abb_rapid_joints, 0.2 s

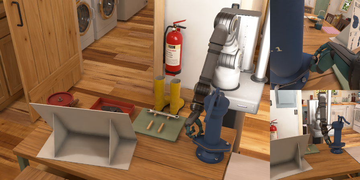R joints 7 23 -4 130 -23 -20 63, 506 -32 74, 30 43 -85, 80 -60 -3, 9, tips 14 24 90, 15 53 91, 5 37 55. Torso joints 564. Base. Camera 1646 207 1035, -77 -36 -53, -41 91 -2
MoveAbsJ [7.0,23.3,-4.0,129.8,-22.5,-19.9,62.7], vmax, fine, tool0;
g_MoveTo 8.7;
Set_thumb [14.3,23.7,90.4];
Set_index [15.4,52.7,91.3];
Set_middle [5.5,37.3,55.4];
Set_torso [564.5];
Set_base [0.0,0.0,0.0];

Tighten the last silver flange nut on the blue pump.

MoveAbsJ [26.7,26.4,9.9,122.6,-72.5,-21.1,78.9], vmax, fine, tool0;
g_MoveTo 11.4;
Set_thumb [14.3,23.1,90.5];
Set_index [15.5,55.8,91.3];
Set_middle [5.5,36.8,57.9];
